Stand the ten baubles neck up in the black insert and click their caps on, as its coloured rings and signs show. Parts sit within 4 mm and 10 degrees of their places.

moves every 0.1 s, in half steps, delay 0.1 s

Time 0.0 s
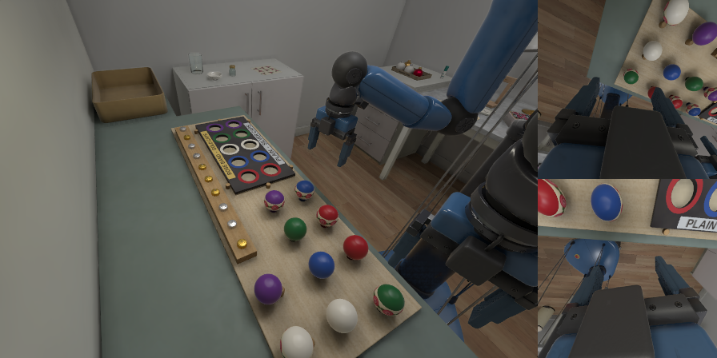C542 R546601391500600500432500573094e622567393 L558579287500600500432500573094e633544302

hold
B500498500
B500491500
B499482499
B498473498
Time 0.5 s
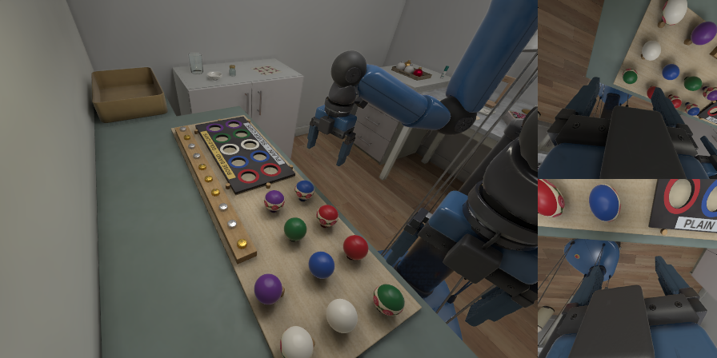C542 R545601392500600501432499573094e621567394 L557579288500600500432500573094e632544303

B498466498
B498459498
B498455498
B497452498
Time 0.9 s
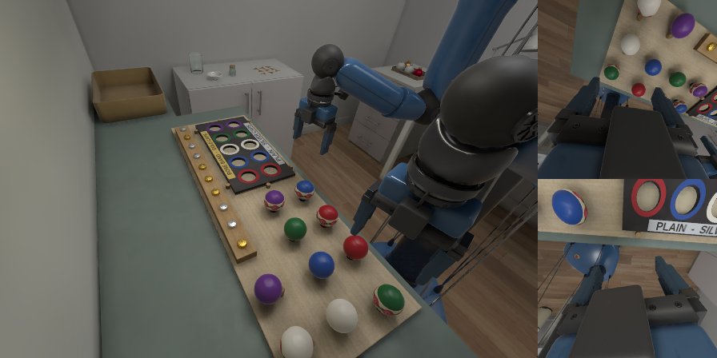C542 R534601406500600500432500574094e612567406 L546579302500600500432500574094e623544314

B497451497
B497452497
B498454498
B498457498
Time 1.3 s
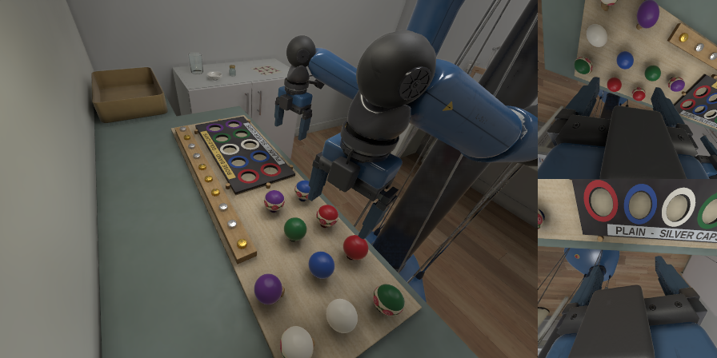C542 R521601424500600500433500574094e599567423 L531579320500600500433500574094e608544332

B498462498
B498468498
B499475499
B499483499
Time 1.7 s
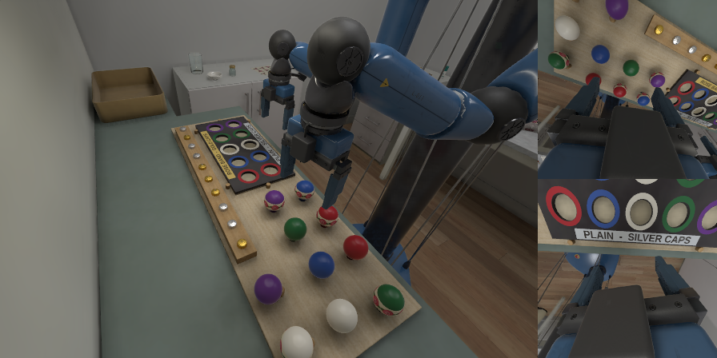C542 R510601438500600500434500575094e588567437 L520579333500600500433500575094e597544345

B500493500
hold
hold
hold
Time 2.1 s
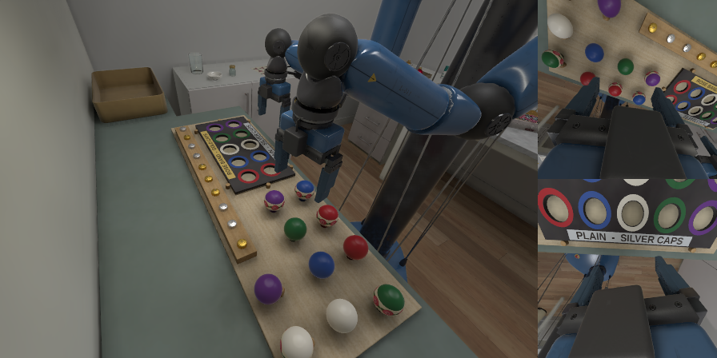C542 R509601440500600500434500575094e585567440 L519579335500600500433500575094e594544349

hold
hold
L499512506498510502481 B500500500
L503524507497522506500
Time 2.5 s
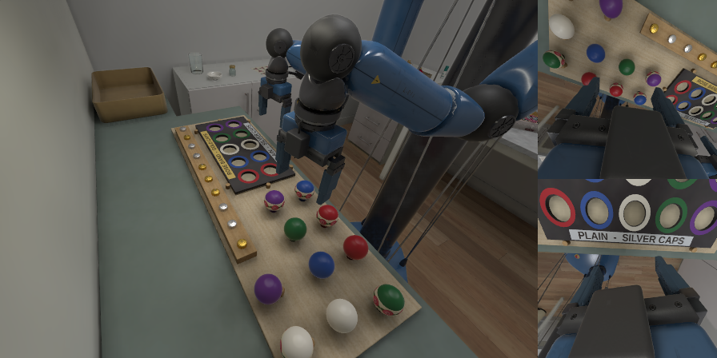C542 R509601439500600500434500575094e585567440 L519579335500600500434500575094e594544349

L507532505498530510500
L508536503498534510500
L505538505496534510500
L505536507496534510500
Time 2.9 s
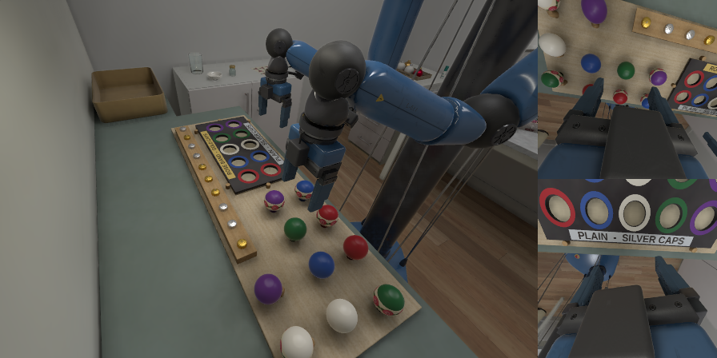C542 R509601439500600500433500575094e585567440 L520587336493600499454498589075e599548350

R500500502 L503538509498534510500
L503538507498534510500
L503538505496534510500
L502538502496534510500
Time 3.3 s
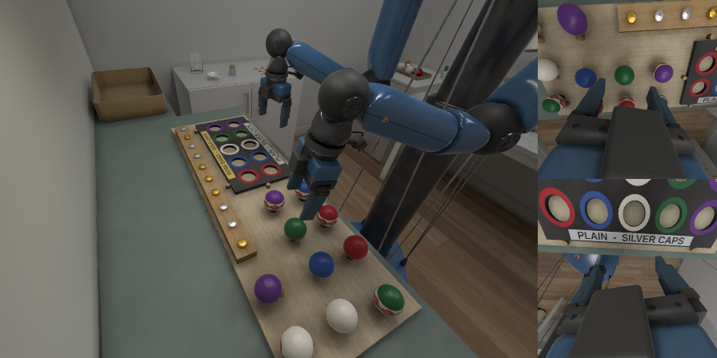C542 R509601439500600500433500575094e585567440 L521595338486599499479497598075e606553351

L502538502496534510500
L502536500498532510500
L502534500498528510500
L500526500497522508500
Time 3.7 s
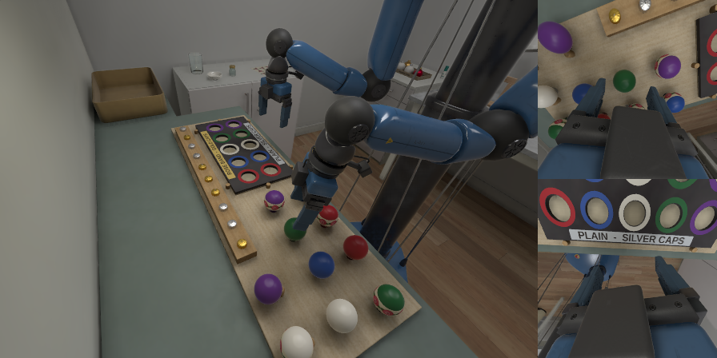C542 R509601439500600500433500575094e585567440 L521604338478598502505499600075e611556352

L500514502499512504500
hold
L500498500500500500500
hold
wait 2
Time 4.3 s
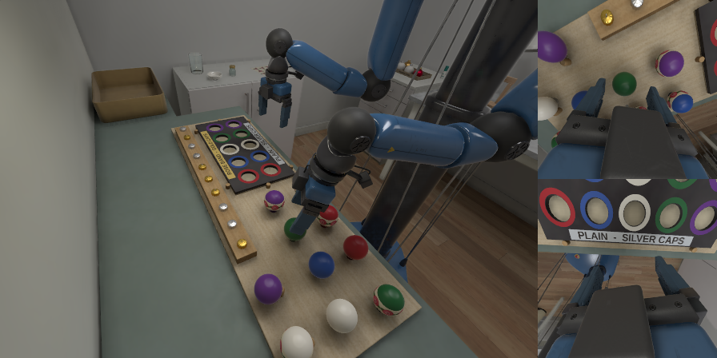C542 R509601439500600500433500575094e585567440 L521606338476597503513500599075e613557352

L500514498
L501530496
L503542496
L503546496
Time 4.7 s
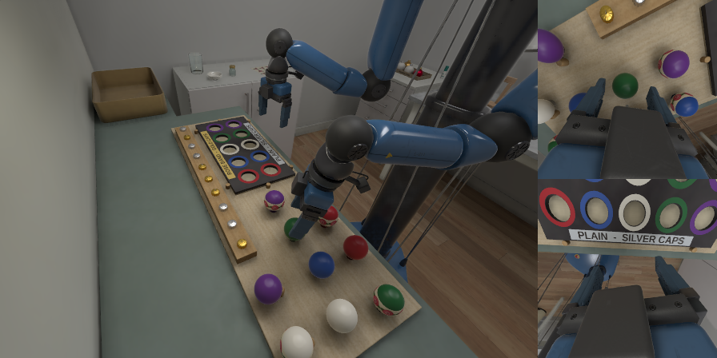C542 R509601439500600500433500575094e585567440 L521611338476597503512500599075e613557351

L502538498
L500526500
L500514500
hold
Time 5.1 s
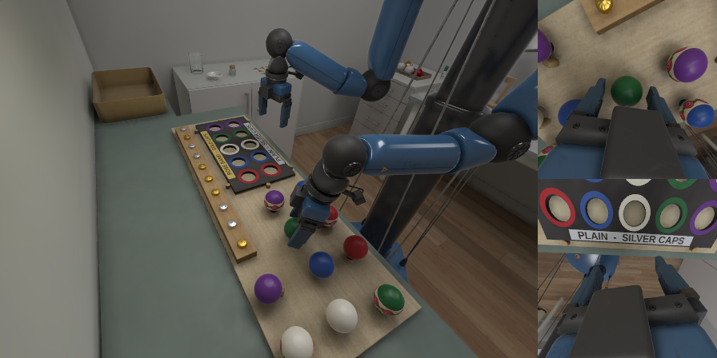C542 R509601439500600500433500575094e585567440 L521619337476597503512500599075e613557351

hold
L500498500500500500472
hold
hold
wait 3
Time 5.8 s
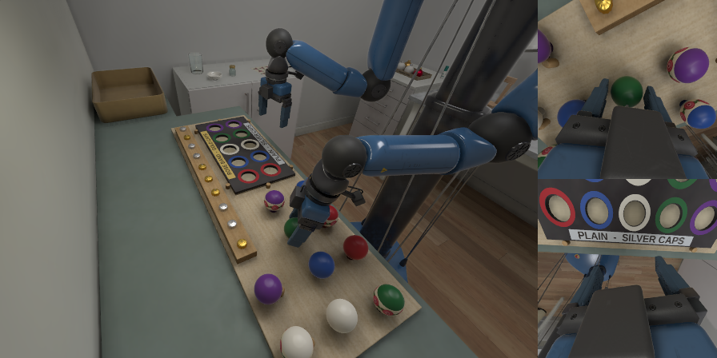C542 R509601439500600500433500575094e585567440 L521619337476597503512500599057e613557351

R500498498498502500481 L502498500
R498494486492510499500 L502490500
R497492473484520499500 L500478500500500500493
R496490467478526500500 L500466500502500500504
